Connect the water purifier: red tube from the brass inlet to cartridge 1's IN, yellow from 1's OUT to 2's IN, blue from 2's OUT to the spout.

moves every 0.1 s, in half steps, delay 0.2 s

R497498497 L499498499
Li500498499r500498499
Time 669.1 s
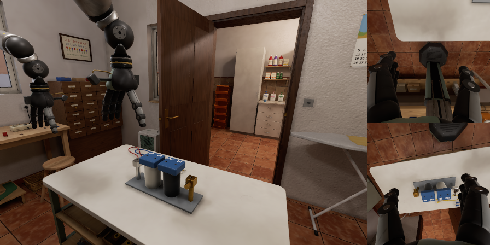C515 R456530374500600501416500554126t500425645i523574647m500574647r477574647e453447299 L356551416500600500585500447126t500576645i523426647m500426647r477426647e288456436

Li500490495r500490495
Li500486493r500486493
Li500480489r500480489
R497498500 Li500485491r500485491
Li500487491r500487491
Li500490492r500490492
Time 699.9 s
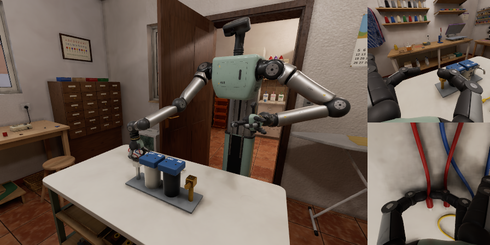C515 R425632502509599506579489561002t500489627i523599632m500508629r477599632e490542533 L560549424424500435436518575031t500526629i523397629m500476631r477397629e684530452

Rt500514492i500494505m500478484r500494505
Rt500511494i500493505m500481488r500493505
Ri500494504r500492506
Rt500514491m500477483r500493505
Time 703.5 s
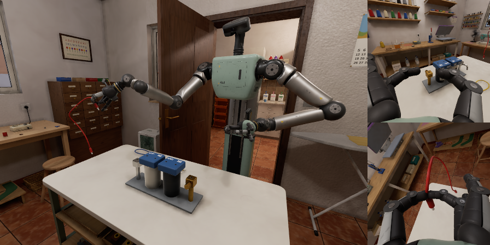C515 R372529476417549475495538592000t500491628i523578645m500506630r477582644e484540537 L555558435416500446446509584031t500526629i523397629m500476631r477397629e683535455

R552408442502470540500t500523480r500499500e517516502 L497508513501506501500
R562414442504470538500m500466466r500498501e516516506 L497508513501506501500
R573420442502470537500r500497501e517518505 L495508514501504501500
R580430443501470535500e519518503 L495508514503504503500
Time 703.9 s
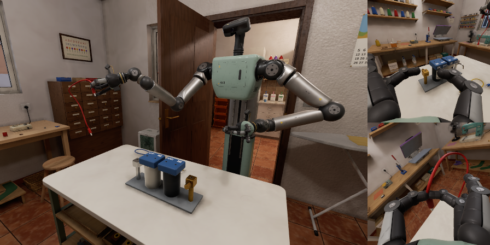C515 R381508462413525457464529589000t500492628i523578645m500505629r477580644e487543537 L553560438414500449449507586031t500526629i523397629m500476631r477397629e683535455

R587436447502470534500e520520504 L495508514503504503500
R596442449502470534500e519520509 L495506514501504501500
R603450453502470534500e519520512 L495506514501504501500
R609458458502470531500e516520515 L495508514503504500500
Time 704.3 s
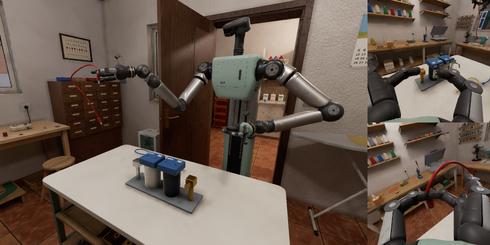C515 R399492449421504438439515578000t500492628i523578645m500505629r477577645e491547539 L552562440413500451452505587031t500526629i523397629m500476631r477397629e682536456

R613466463502470531500 L495510514503504500500
R616472466502470531500 L495508514501504501500
R617478473502470528500 L495508514501504501500
R621484479500470527500 L495508514501504501500
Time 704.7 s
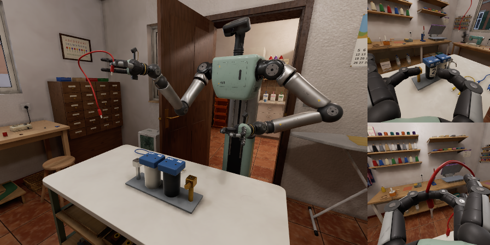C515 R424484439438488423422497563000t500492628i523578645m500505629r477577645e495552542 L551564443411500454454503589031t500526629i523397629m500476631r477397629e681537457

R622490485500470527500e507516528 L497508513501504501500
R623494488502470525500e502514531 L498508514501504501500
R623498494500470524500e503512530 L497510516503504500500
R623502500500472524500 L495510514503504500500
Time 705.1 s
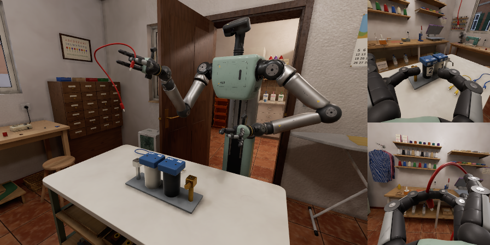C515 R451481434460478411413479545000t500492628i523578645m500505629r477577645e498556547 L550566445410500457457501590031t500526629i523397629m500476631r477397629e681538457

R604502504501476520500 L496508510
R577502507501480514500 L498504509
R546500506501488508500 L499502507500502500500
R514500505t500520483i500498501m500469472r500498501
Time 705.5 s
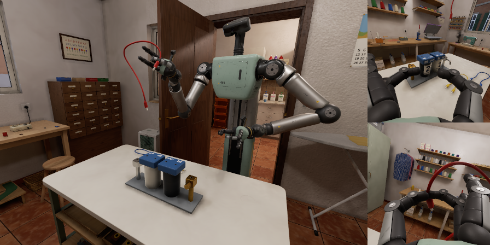C515 R475481433481474405410465528000t500492628i523578645m500505629r477577645e499558552 L549568448409500459459500591031t500526629i523397629m500476631r477397629e680539458

Rt500518487i500494502m500473478r500493503
Rt500515490i500493503m500476483
Rt500512492i500496501m500481487r500496501
Ri500501500r500501499
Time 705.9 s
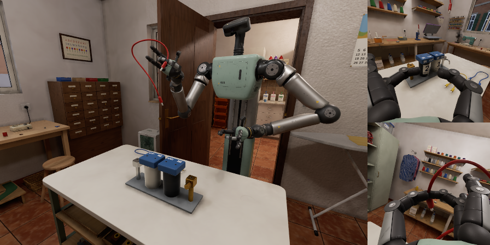C515 R479481433485474405410463524000t500492628i523574646m500505630r477574647e499558553 L549569448409500459459500591031t500526629i523397629m500476631r477397629e680539458

Ri500504499r500504498
R499496504i500504498r500505498
hold
hold
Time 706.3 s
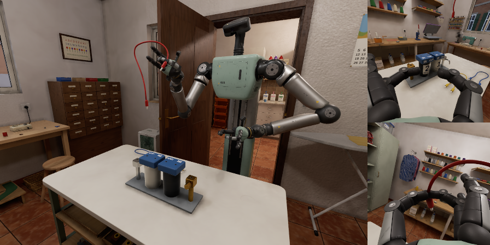C515 R479481433485474405410463524000t500491629i523575647m500505630r477574646e499558553 L549569448409500459459500591031t500526629i523397629m500476631r477397629e680539458

R502498504i500502499r500502500
hold
hold
hold
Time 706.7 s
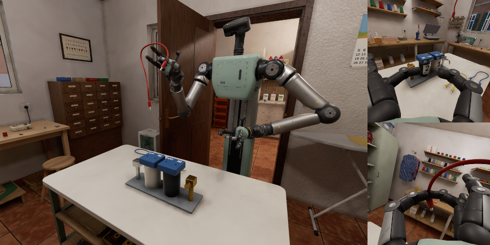C515 R479481433485474405410463524000t500491629i523576645m500505630r477577645e499558553 L549569448409500459459500591031t500526629i523397629m500476631r477397629e680539458

hold
hold
hold
hold
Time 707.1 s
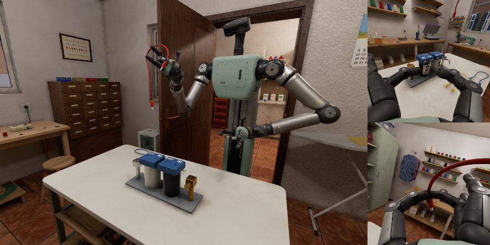C515 R479481433485474405410463524000t500491629i523577645m500505630r477578646e499558553 L549569448409500459459500591031t500526629i523397629m500476631r477397629e680539458

hold
hold
hold
hold
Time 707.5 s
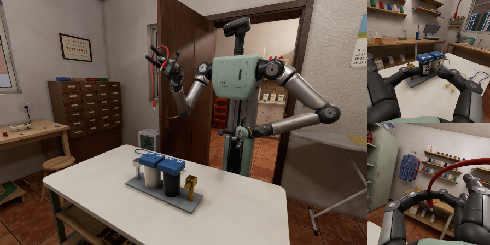C515 R479481433485474405410463524000t500491629i523577645m500505630r477577646e499558553 L549569448409500459459500591031t500526629i523397629m500476631r477397629e680539458

hold
hold
hold
hold
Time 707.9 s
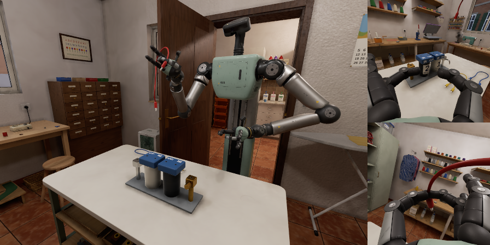C515 R479481433485474405410463524000t500491629i523577645m500505630r477577646e499558553 L549569448409500459459500591031t500526629i523397629m500476631r477397629e680539458

hold
hold
hold
hold
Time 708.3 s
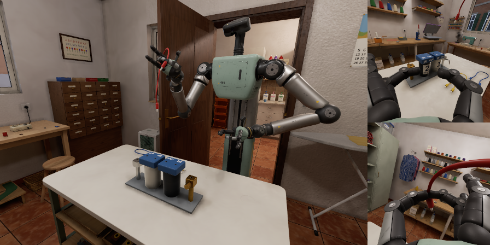C515 R479481433485474405410463524000t500491629i523577645m500505630r477577646e499558553 L549569448409500459459500591031t500526629i523397629m500476631r477397629e680539458

hold
hold
hold
hold
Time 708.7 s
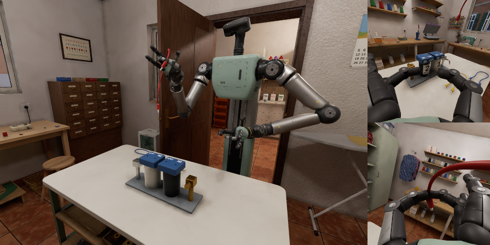C515 R479481433485474405410463525000t500491629i523577645m500505630r477577646e499558553 L549569448409500459459500591031t500526629i523397629m500476631r477397629e680539458

hold
hold
hold
hold
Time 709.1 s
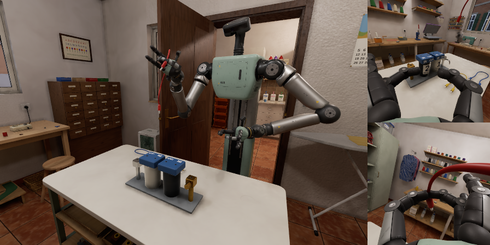C515 R479481433485474405410463525000t500491629i523577645m500505630r477577646e499558553 L549569448409500459459500591031t500526629i523397629m500476631r477397629e680539458

hold
hold
hold
hold
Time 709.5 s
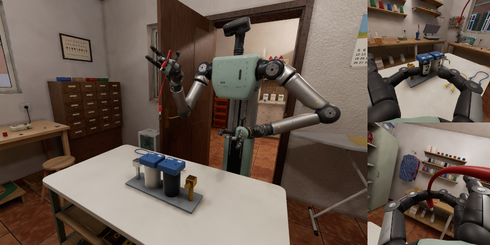C515 R479481433485474405410463525000t500491629i523577645m500505630r477577646e499558553 L549569448409500459459500591031t500526629i523397629m500476631r477397629e680539458

hold
hold
hold
hold
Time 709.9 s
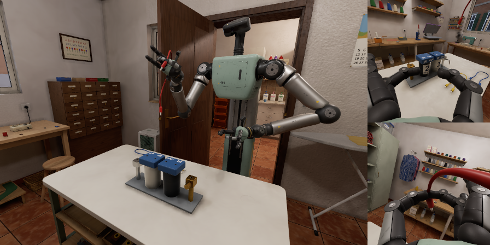C515 R479481433485474405410463525000t500491629i523577645m500505630r477577646e499558553 L549569448409500459459500591031t500526629i523397629m500476631r477397629e680539458

hold
hold
hold
hold
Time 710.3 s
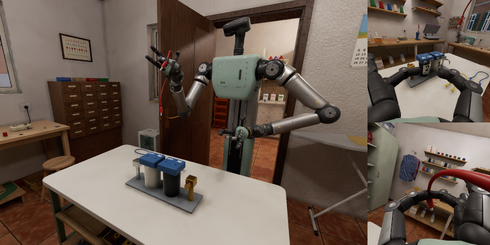C515 R479481433485474405410463525000t500491629i523577645m500505630r477577646e499558553 L549569448409500459459500591031t500526629i523397629m500476631r477397629e680539458

hold
hold
hold
hold
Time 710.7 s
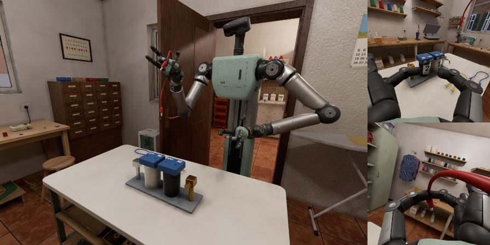C515 R479481433485474405410463525000t500491629i523577645m500505630r477577646e499558553 L549569448409500459459500591031t500526629i523397629m500476631r477397629e680539458

hold
hold
hold
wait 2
R496498499501502493500
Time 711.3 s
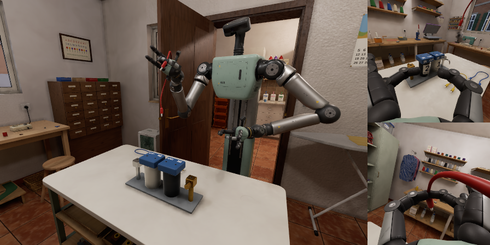C515 R479481433485474405410463525000t500491629i523577645m500505630r477577646e499558553 L549569448409500459459500591031t500526629i523397629m500476631r477397629e680539458

R491498495506506484500
R485498490511510475500
R481498486514514469500t500514490i500501500m500479484
R479498484512514465500
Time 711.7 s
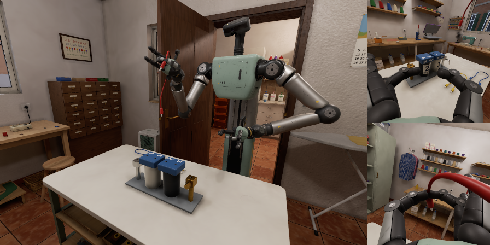C515 R477481432478480404408472527000t500491629i523577645m500505630r477577646e500557549 L549569448409500459459500591031t500526629i523397629m500476631r477397629e680539458

R479500484512514465500t500516488m500476481
R476498484513516464500t500514490i500499501m500479484
R476498484511516464500t500516488i500499500m500476481e504474447
R476498484509514463500t500518486m500473477e497470452
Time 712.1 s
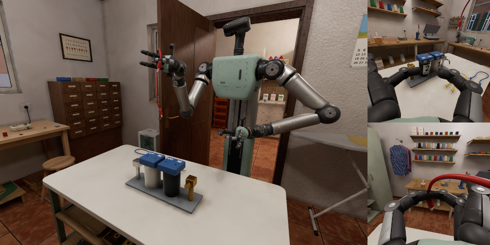C515 R472482427465497406407493535000t500491629i523578645m500505630r477577646e504554537 L549569448409500459459500591031t500526629i523397629m500476631r477397629e680539458

R475500486509514463500e493466454
R474498485509516463500e489460455
R475498483509516463500t500520484m500470473
R475498483508516464500t500522481i500501500m500468469
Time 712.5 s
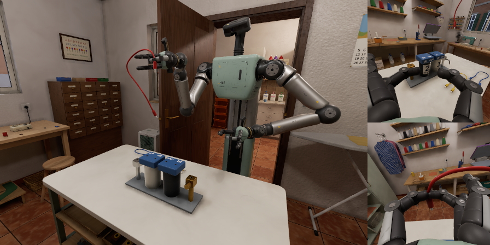C515 R466482423456515411413516546000t500492629i523577645m500505630r477577646e503547527 L549569448409500459459500591031t500526629i523397629m500476631r477397629e680539458

R472498483506516463500t500524478m500466464
R472496483506516463500t500524479
R472498483506514463500
R471498482505516461500
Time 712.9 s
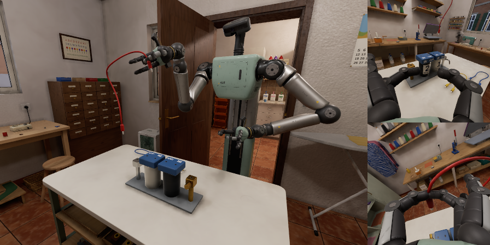C515 R461483419453532418426537557000t500492629i523578645m500505630r477577646e501537518 L549569448409500459459500591031t500526629i523397629m500476631r477397629e680539458

R469498481506516460500t500522480i500499500m500466467
R466496481508514461500t500520484i500498501m500469473r500499500
R465498479508514464500t500518485m500471475
R462496477512512465500
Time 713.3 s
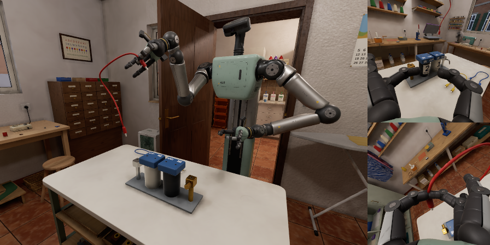C515 R454483414457550425447553566000t500492629i523577645m500505630r477577646e501525509 L549569448409500459459500591031t500526629i523397629m500476631r477397629e680539458

R462496477518506471500t500517487m500474479
R469494481525498484500t500519485i500501500m500471475
R475494486530490497500t500521482m500468470r500501500
R484494494526486504500t500523480i500501499m500466466
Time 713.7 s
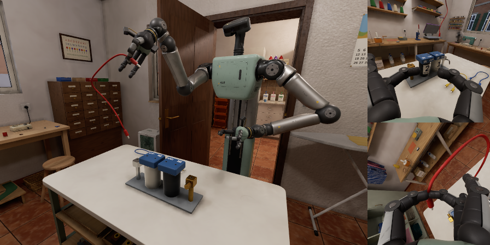C515 R447483408466568435461553576000t500492629i523576646m500505630r477576646e499507502 L549569448409500459459500591031t500526629i523397629m500476631r477397629e680539458

R493494499519488509500t500521482m500468470
Ri500499500m500469471r500499500
Rt500518485i500496501m500472476r500497501
Rt500515489i500494502m500476482r500496501
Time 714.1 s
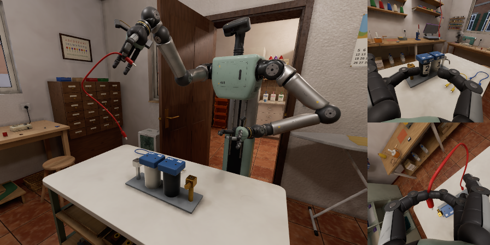C515 R445483406468575443453540579000t500492629i523577645m500505630r477577646e497497501 L549569448409500459459500591031t500526629i523397629m500476631r477397629e681539458

Rt500512491i500497501m500480486
Ri500501500r500499500
Ri500503499r500502499
R500498506i500503499r500503499
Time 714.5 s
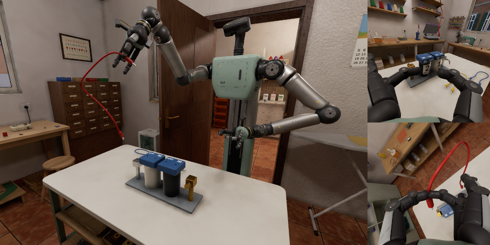C515 R445483406468575443453540579000t500491629i523573647m500505630r477573647e497497501 L549569448409500459459500591031t500526629i523397629m500476631r477397629e681539458

hold
hold
Ri500502499r500501499
hold
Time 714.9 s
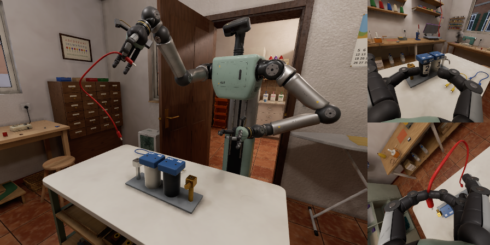C515 R445483406468575443453540579000t500491629i523576646m500505630r477576646e497497501 L549569448409500459459500591031t500526629i523397629m500476631r477397629e681539458

hold
hold
hold
hold
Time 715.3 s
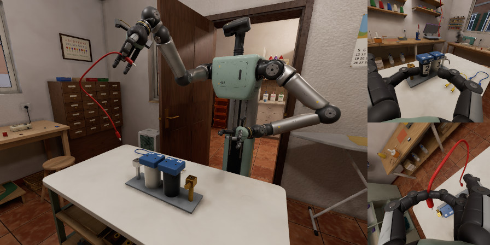C515 R445483406468575443453540579000t500491629i523577645m500505630r477577645e497497501 L549569448409500459459500591031t500526629i523397629m500476631r477397629e681539458

hold
hold
hold
hold
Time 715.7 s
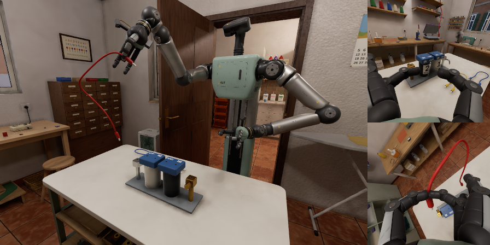C515 R445483406468575443453540579000t500491629i523577645m500505630r477577645e497497501 L549569448409500459459500591031t500526629i523397629m500476631r477397629e681539458

hold
hold
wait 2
R499498504506494505500
R499498504512488511500
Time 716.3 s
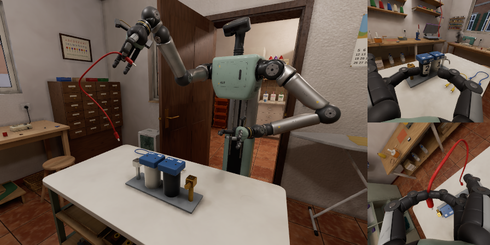C515 R445483406468575443453540579000t500491629i523577645m500505630r477577645e497497501 L549569448409500459459500591031t500526629i523397629m500476631r477397629e681539458

R499496504518484516500
R502494504520480520500
R504492504520478523500
R506494502521476524500
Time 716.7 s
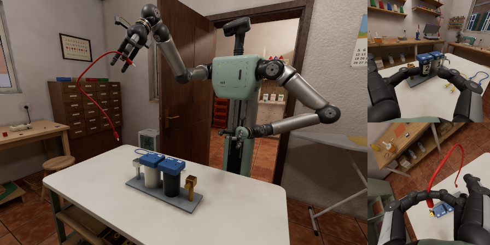C515 R445483406465578448440524576000t500491629i523577645m500505630r477577645e496493501 L549569448409500459459500591031t500526629i523397629m500476631r477397629e681539458

R507492504520476526500
R509494505516476527500
R510494504513474528500
R512494505513474528500
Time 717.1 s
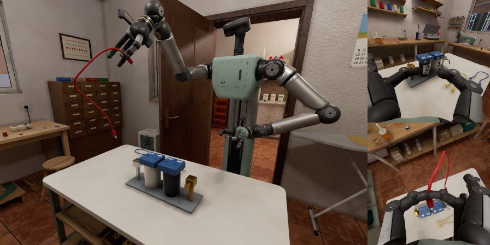C515 R446481406459578452425500566000t500491629i523577645m500505630r477577645e495492501 L549569448409500459459500591031t500526629i523397629m500476631r477397629e681539458

R514492505512476526500
R514492505509476526500
R514494505507474528500
R514492505505474528500
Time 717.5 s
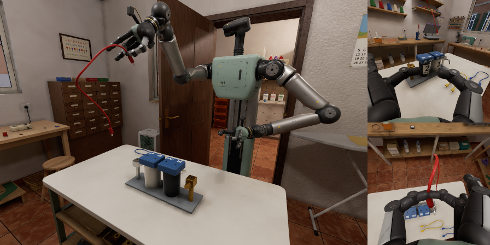C515 R449480406453573451416479550000t500491629i523577645m500505630r477577645e494496502 L549569448409500459459500591031t500526629i523397629m500476631r477397629e681539458

R517492505500474527500
R520492504499474526500
R519492506497474527500
R519492506496474526500
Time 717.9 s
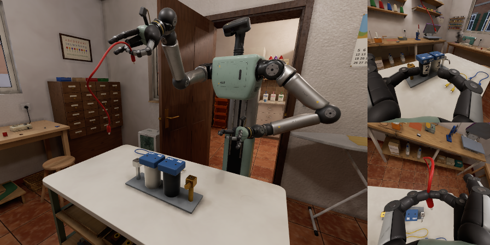C515 R452479406449563442414460532000t500491629i523577645m500505630r477577645e493504504 L549569448409500459459500591031t500526629i523397629m500476631r477397629e681539458

R520494507493474523500t500515489m500477482r500501500
R520492507490474523500i500499501r500500501
R520492510487476521500t500514490m500479484e496540520
R520494510486476519500t500516487m500475480e498538520
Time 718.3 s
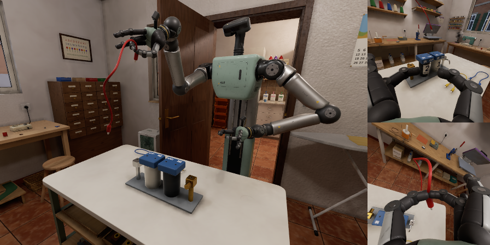C515 R457477406451550429418445518000t500491629i523577645m500505630r477578645e493514508 L549569448409500459459500591031t500526629i523397629m500476631r477397629e680539458

R521494513485476516500t500519485i500501500m500472476e507546519
R522496514481476515500t500521483m500470472e514550520
R524496516479478511500t500522481m500468468r500500499e517550520
R522498520478480510500t500524478m500466464e520550520
